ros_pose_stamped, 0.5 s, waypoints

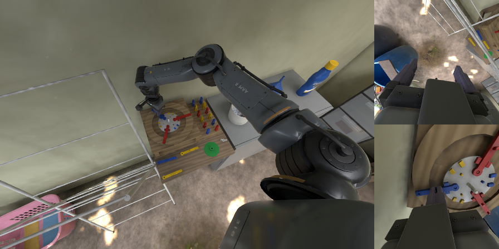R 602 -333 122, 0 0 -100, -100 6 0, 5. L 320 250 554, 0 0 -100, 0 -100 0, 94. Base. Head -55 62. Camera 197 -53 835, 27 -39 -88, -82 -58 0
right_pose: {position: {x: 0.6018, y: -0.3334, z: 0.1223}, orientation: {x: -0.686, y: 0.728, z: -0.001, w: 0.000}}
right_gripper: {position: 0.0045}
left_pose: {position: {x: 0.3199, y: 0.2498, z: 0.5543}, orientation: {x: -1.000, y: 0.000, z: 0.000, w: 0.000}}
left_gripper: {position: 0.0940}
base: {forward: 0.0000, left: 0.0000, turn_left: 0.000}
head: {pan: -0.956, tilt: 1.077}

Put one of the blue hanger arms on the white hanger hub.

right_pose: {position: {x: 0.6017, y: -0.3334, z: 0.1213}, orientation: {x: -0.684, y: 0.729, z: 0.001, w: -0.001}}
right_gripper: {position: 0.0235}
left_pose: {position: {x: 0.3198, y: 0.2499, z: 0.5543}, orientation: {x: -1.000, y: 0.000, z: 0.000, w: 0.000}}
base: {forward: -0.0001, left: 0.0003, turn_left: 0.000}
